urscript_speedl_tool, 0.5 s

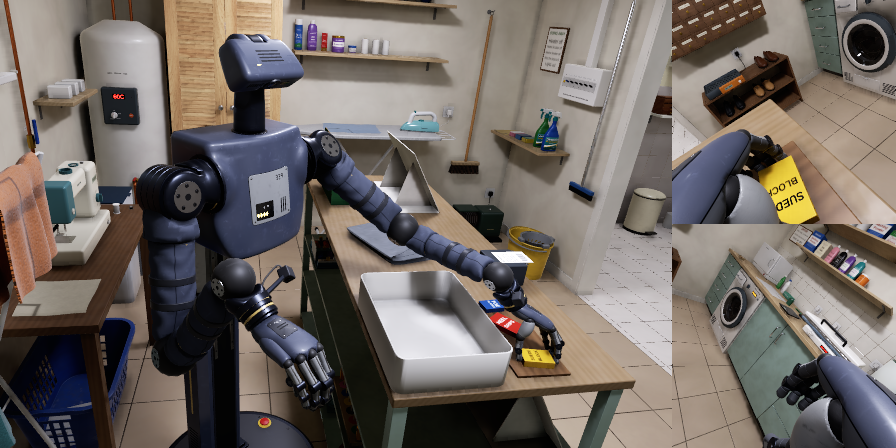R -2 565 618, 27 94 -20, 75 -34 -57, 40, tips 15 19 124, 21 74 125, 4 74 125, -12 75 122, -27 77 109. L 549 744 978, 3 96 -28, -100 5 5, 71, tips 15 -6 125, 21 -92 126, 4 -92 125, -13 -92 122, -28 -89 109. Base. Camera 769, 3 40 92, 100 -7 0

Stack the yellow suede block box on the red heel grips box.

speedl(in_tool([0.000, 0.000, 0.000, 0.00, 0.00, 0.00]), a=5) # right
rq_move(148) # right
set_thumb([0.000, 0.000, 0.000]) # right
set_index([0.000, 0.000, 0.000]) # right
set_middle([0.000, 0.000, 0.000]) # right
set_ring([0.000, 0.000, 0.000]) # right
set_little([0.000, 0.000, 0.000]) # right
speedl(in_tool([-0.013, 0.004, -0.096, -0.06, 0.02, 0.20]), a=5) # left
rq_move(106) # left
set_thumb([0.000, 0.000, 0.000]) # left
set_index([0.000, 0.000, 0.000]) # left
set_middle([0.000, 0.000, 0.000]) # left
set_ring([0.000, 0.000, 0.000]) # left
set_little([0.000, 0.000, 0.000]) # left
set_base([0.000, 0.000, 0.000])
